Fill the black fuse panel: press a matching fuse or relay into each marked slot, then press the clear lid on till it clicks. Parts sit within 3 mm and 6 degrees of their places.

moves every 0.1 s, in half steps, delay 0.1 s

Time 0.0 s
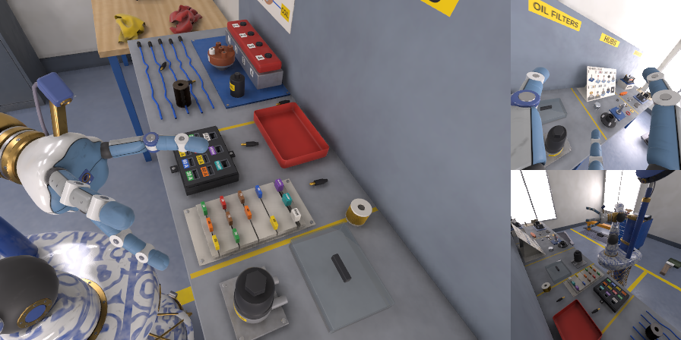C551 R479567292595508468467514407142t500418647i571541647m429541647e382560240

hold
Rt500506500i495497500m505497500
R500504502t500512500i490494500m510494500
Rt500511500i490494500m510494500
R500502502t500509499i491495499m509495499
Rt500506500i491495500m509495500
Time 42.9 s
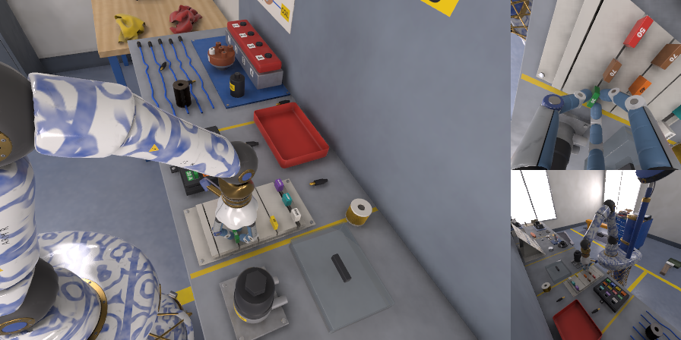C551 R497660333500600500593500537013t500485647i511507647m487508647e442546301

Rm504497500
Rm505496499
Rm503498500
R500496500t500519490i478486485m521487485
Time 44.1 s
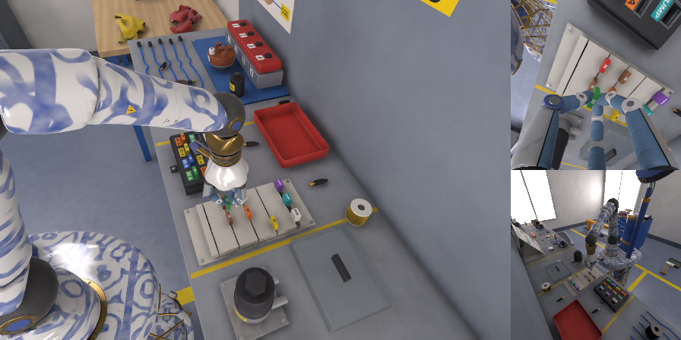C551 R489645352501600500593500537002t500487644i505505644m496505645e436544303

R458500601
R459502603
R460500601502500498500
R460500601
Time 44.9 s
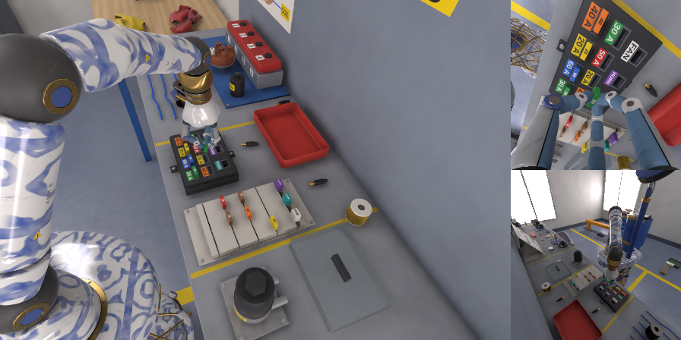C551 R471645396501600500593499537002t500487644i505505644m496505645e441554326

R464510588
R470518569
R482526544504500499500
R491528521
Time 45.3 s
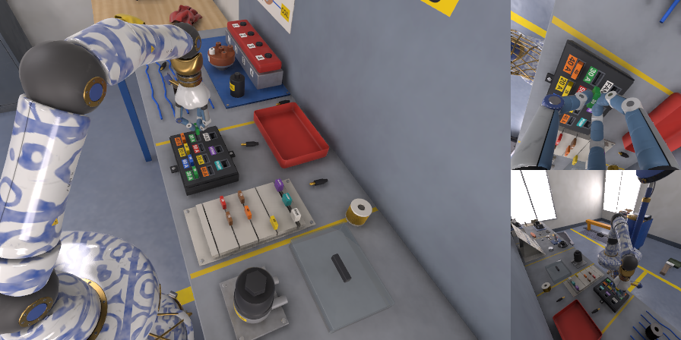C551 R464649412501600501593499537002t500487644i505505644m496505645e441562337

R497518506
hold
hold
hold
hold
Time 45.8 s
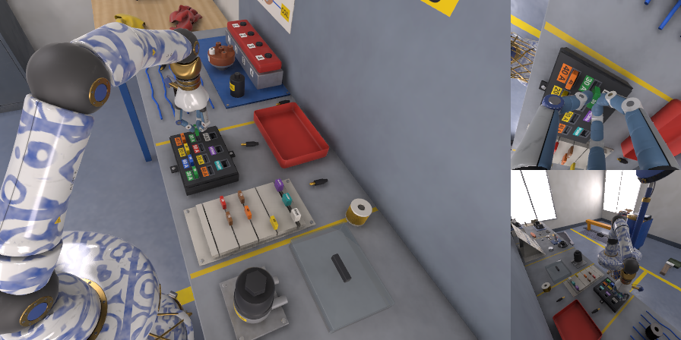C551 R464651412501600502593498537002t500487644i505505644m496505645e441562337

hold
R502502500
R502506500500502500500
R502510500
R500510500
R500510500
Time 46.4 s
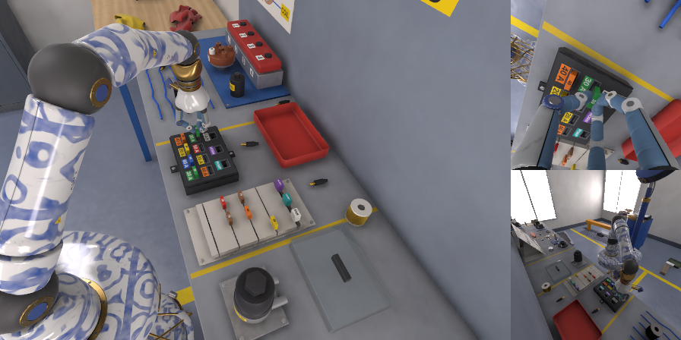C551 R464653412501600501593498536002t500487644i505505644m496505645e441563338

R500510500
R500510500
R500512498
R500514498
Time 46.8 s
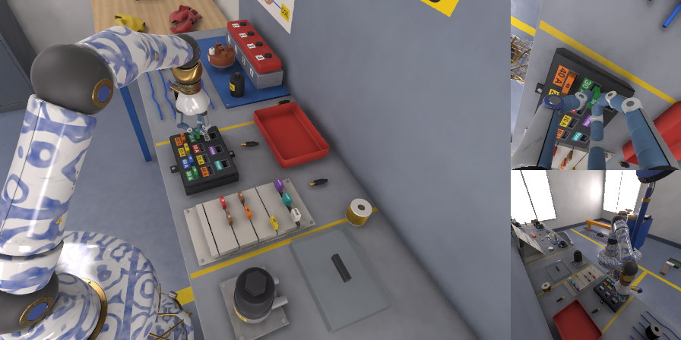C551 R464655413501600502593498536002t500487644i505505644m496505645e441563338

R500516500
R500516500
R500518500t500539467
R500522500
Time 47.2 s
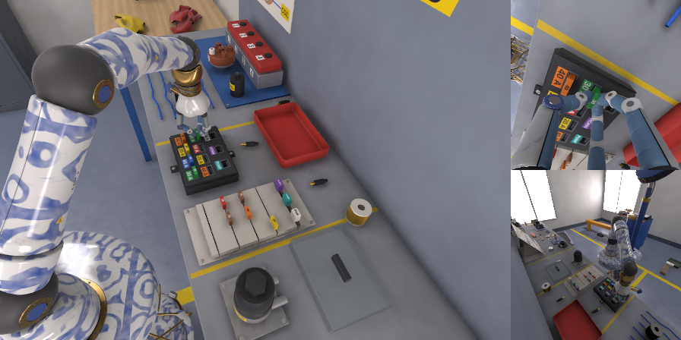C551 R464656412502600502593498536002t500488644i505506644m496506644e441564339

R500526500m540474443
R500528498
R500528500
R500530498
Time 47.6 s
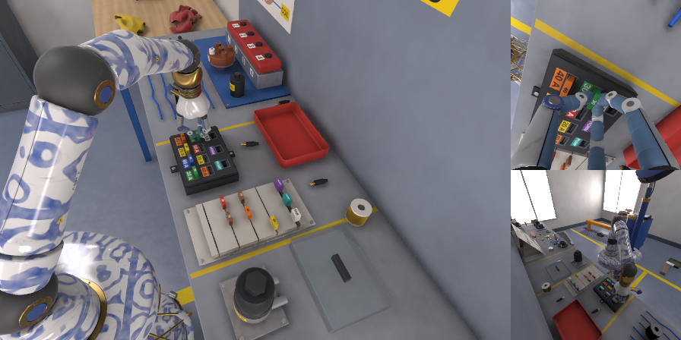C551 R464657413502600502593498536002t500488644i505506644m496506644e442564339

R502534498
R502502502
hold
hold
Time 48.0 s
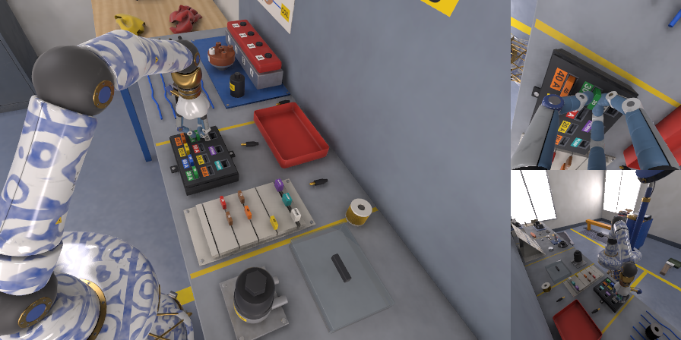C551 R464657413501600501593498536002t500488644i504506644m496506644e441564339

hold
hold
hold
R500502498t500529479i467479465m533478463
Rt500509495i488492492m512492492
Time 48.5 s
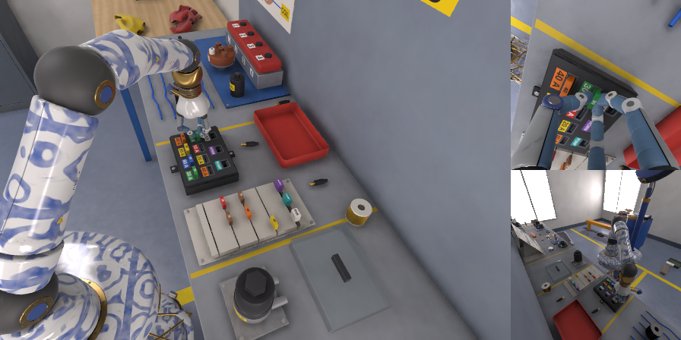C551 R464657413501600502593498536002t500488644i505506644m496506645e441564339

Rt500499500i500499500m500500501
Rt500499500i501500500m499500500
Rt500499499i501500499m499500499
Rt500499500i501500499m499500499
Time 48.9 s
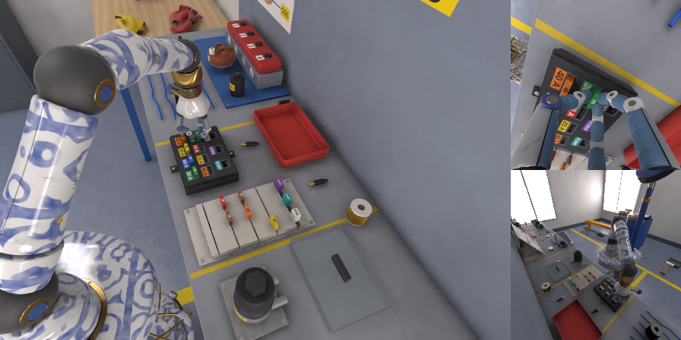C551 R464657412501600502593498536008t500485644i507507645m493507646e441564339

Rt500494500i507503500m494503499
Rt500491502i510503502m489504501
Rt500492502i510503502m488504501
R500496500m492502502
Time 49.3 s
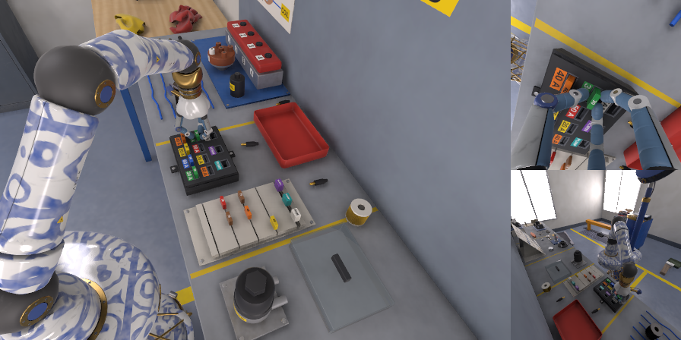C551 R464657412501600502593498536024t500478645i515510646m484511646e442564339

R500486500t500497502
R503472496
R509464481t500502501
R515462462t500503500
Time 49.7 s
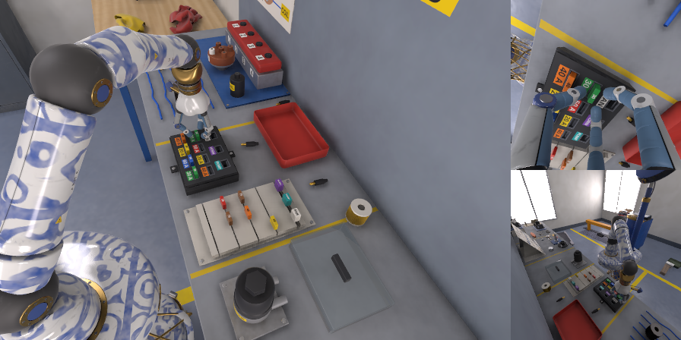C551 R465652411501600502593498536030t500475647i518511646m481512647e441562337

R525474435
R534488414498500502500
R539496406
R539500406498498502500
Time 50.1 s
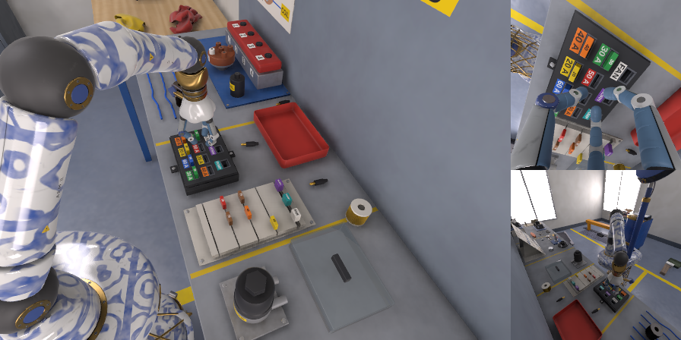C551 R472649394501600502593499536028t500478647i518511646m481512647e441554325

R537500404
R537500404
R537500406496500501500
R539502408
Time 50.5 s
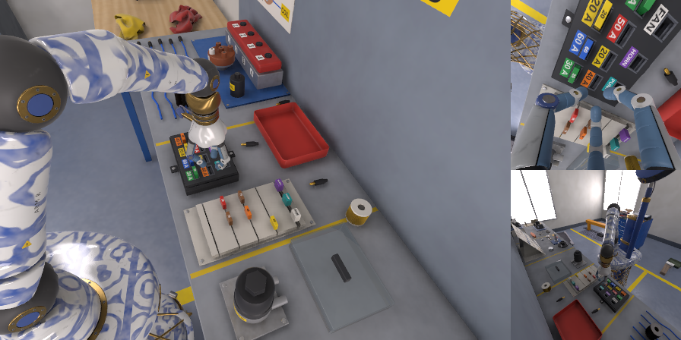C551 R480649374500600501593499537028t500478647i518511646m481512647e440548313

R536504416
R529508425
R522514444
R515518464
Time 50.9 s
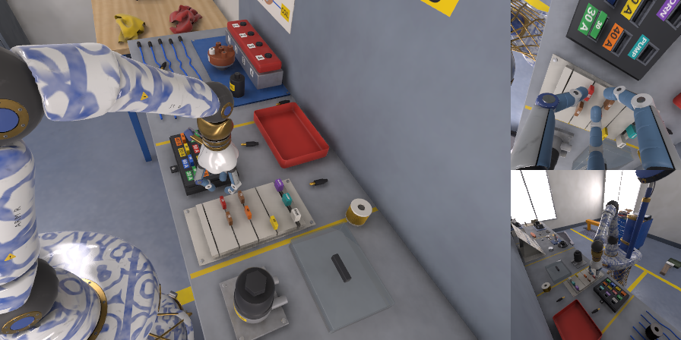C551 R487651358500600500593500537028t500478647i518511646m481512647e439546307

R508512483
hold
hold
hold
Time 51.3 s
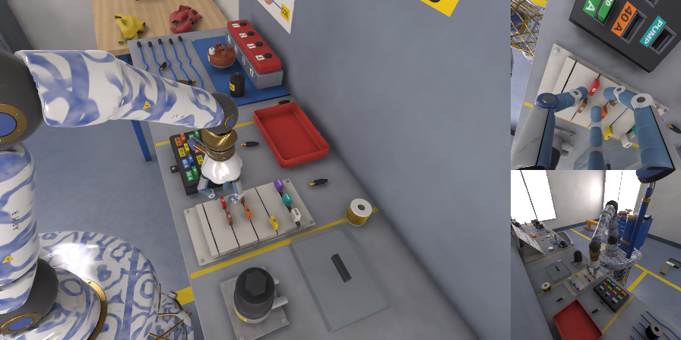C551 R488652356500600500593500537028t500478647i518511646m481512647e440546306

R498516500
R496530499
R498532500
R500526500t500504500i499499501m503498500
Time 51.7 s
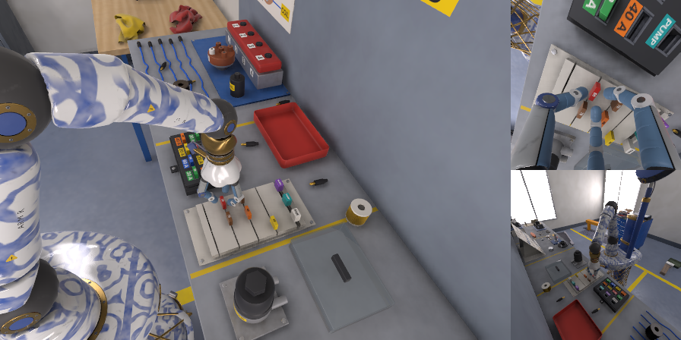C551 R487657356500600500593500537028t500478647i518511646m481512647e442547308

R498518500t500506500i497498501m505497500
R500510500i496497500
Rt500506500i495497500m505497500
R500500500t500506500i495497500m505497500
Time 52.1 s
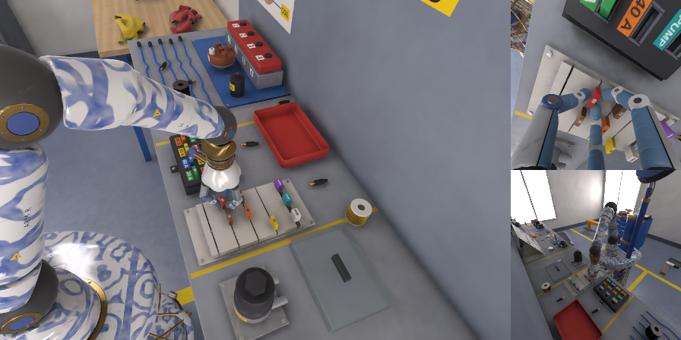C551 R487660356500600500593500537018t500484647i515509647m485509647e443548309

Rt500506500i495497500m505497500
Rt500509496i489493494m511493494
Rt500526482i469481474m531481473
Rt500539466i459474451m541474450
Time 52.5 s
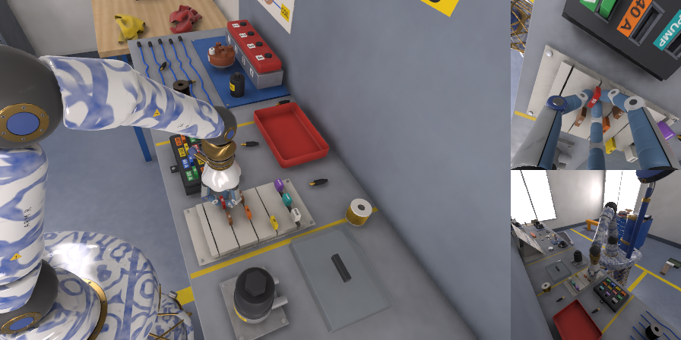C551 R487660356500600500593500537004t500488647i506507644m494507644e443548309

Rt500542461i462474448m538474447
Rt500541463i462474447m539473447
R500496500m538473447
R500478500
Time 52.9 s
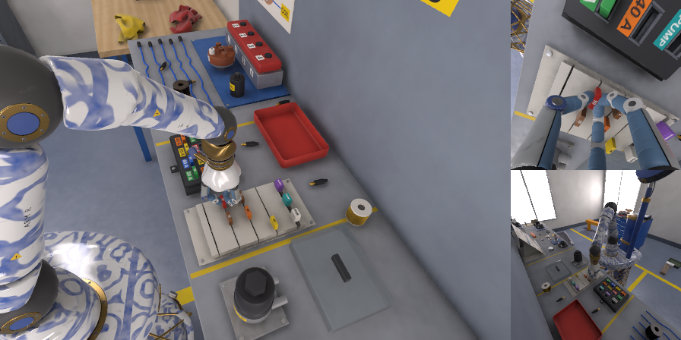C551 R487660356500600500593500537003t500489645i505507643m496508643e443548309

R500458502
R492442517
R485438538
R473454567
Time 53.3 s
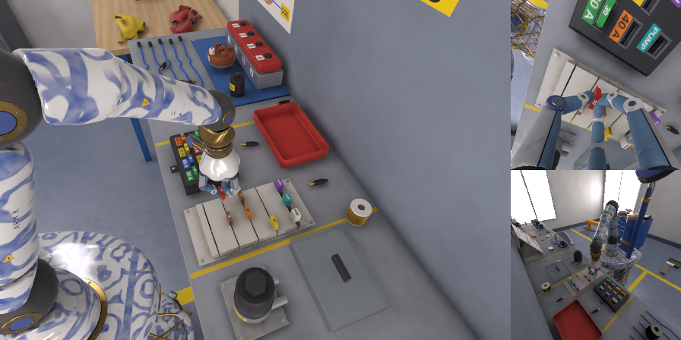C551 R485649360500600500593500537003t500490645i505507643m496508643e438546307

R466474588
R460490599
R458498601502500500500
R460500601
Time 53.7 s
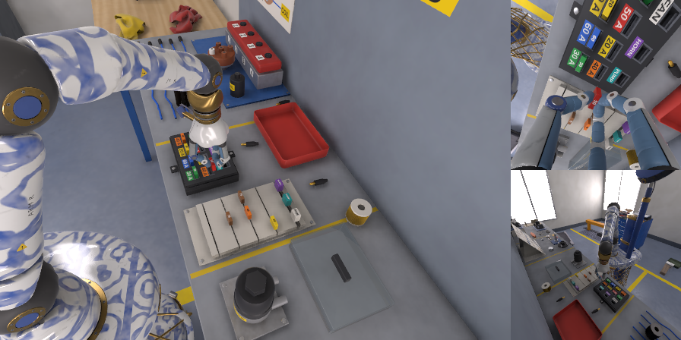C551 R477645380500600499593500537003t500490645i505507643m496508643e440549316

R460502599
R464510588
R472518569
R482526542502498498500
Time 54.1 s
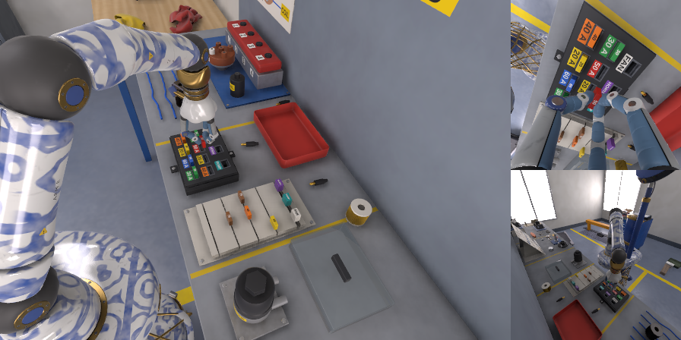C551 R469647399500600499593500537003t500490645i505507643m496508643e441556328

R491528521
R497518506502500500500
hold
hold
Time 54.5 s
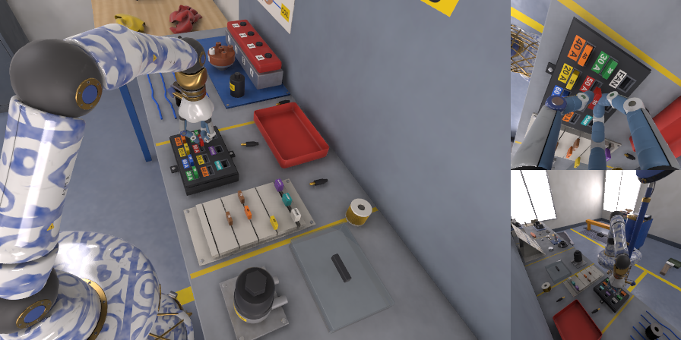C551 R468651402500600500593500537003t500490645i505507643m496508643e442558331

hold
R500500500
R498502500
R498506502
R498510502
